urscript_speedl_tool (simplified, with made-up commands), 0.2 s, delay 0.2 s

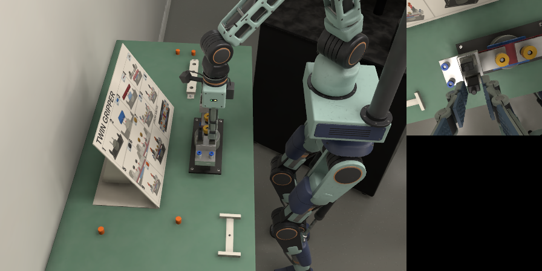R 41 976 950, 0 100 0, 6 0 100, 26. Base. Camera 1144, 1 73 69, 100 -1 0

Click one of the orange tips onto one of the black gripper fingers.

speedl(in_tool([0.025, -0.051, -0.118, 0.00, 0.00, 0.00]), a=5)
rq_move(207)
set_base([0.000, 0.000, 0.00])
